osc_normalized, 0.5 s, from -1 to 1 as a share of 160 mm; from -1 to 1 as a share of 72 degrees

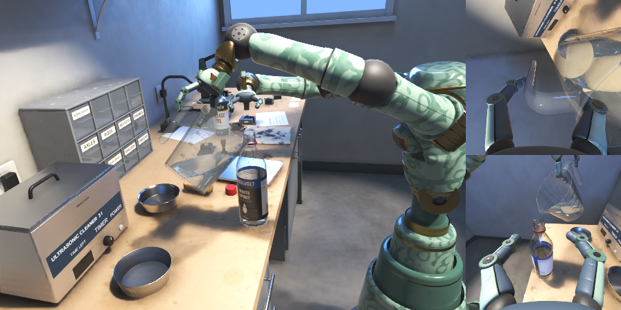R 515 155 277, -17 98 -12, 98 18 0, 52, tips 0 -32 96, 0 31 97. L 564 402 334, 52 50 -69, -50 -48 -72, 40, tips 0 29 95, 0 -21 96. Camera 312 976 519, 26 -88 -41, -96 -25 -7

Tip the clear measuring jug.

[0.001, 0.002, 0.000, 0.000, 0.000, 0.000, -0.26, 0.000, 0.000, 0.000, 0.000, 0.000, 0.000, -0.270, 0.249, -0.238, -0.062, 0.041, 0.270, 0.41, 0.000, 0.000, 0.000, 0.000, 0.000, 0.000]
